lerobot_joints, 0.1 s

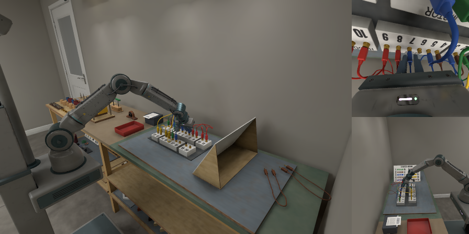R joints 23 49 -5 78 51 35 -80, 735 -238 93, 56 16 -81, -27 96 0, 17. Torso joints 488. Base. Camera -138 -966 629, 67 65 -36, 68 -73 -4
{"j1.pos": 23.2, "j2.pos": 49.2, "j3.pos": -5.3, "j4.pos": 78.3, "j5.pos": 51.4, "j6.pos": 35.1, "j7.pos": -80.2, "grip.pos": 15, "t1.pos": 487.8, "forward.pos": 0.0, "left.pos": 0.0, "turn_left.pos": 0.0}

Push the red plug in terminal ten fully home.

{"j1.pos": 22.3, "j2.pos": 45.1, "j3.pos": -8.4, "j4.pos": 77.1, "j5.pos": 47.7, "j6.pos": 41.8, "j7.pos": -73.7, "grip.pos": 15, "t1.pos": 487.9, "forward.pos": 0.1, "left.pos": 0.0, "turn_left.pos": 0.0}
